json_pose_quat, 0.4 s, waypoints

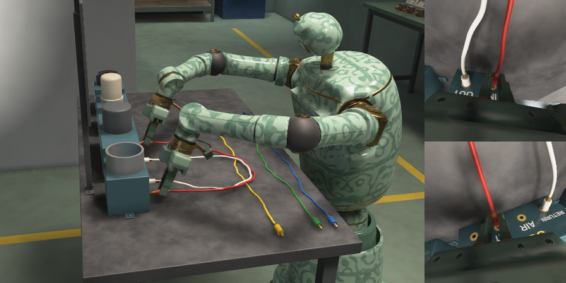R 698 -87 47, 40 19 -89, 0 98 21, 14. L 693 235 47, 40 8 -91, 0 100 9, 14. Base. Camera 873 1456 754, -23 -88 -41, -97 23 3
{"right": {"position": [0.698, -0.087, 0.047], "rotation": [0.205, 0.021, 0.973, 0.104], "gripper": 0.014}, "left": {"position": [0.693, 0.235, 0.047], "rotation": [0.207, 0.010, 0.977, 0.045], "gripper": 0.014}, "base": [0.000, 0.000, 0.000]}

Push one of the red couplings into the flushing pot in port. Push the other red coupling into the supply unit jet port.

{"right": {"position": [0.714, -0.087, 0.047], "rotation": [0.203, 0.023, 0.974, 0.102], "gripper": 0.000}, "left": {"position": [0.710, 0.235, 0.047], "rotation": [0.206, 0.006, 0.978, 0.043], "gripper": 0.000}}
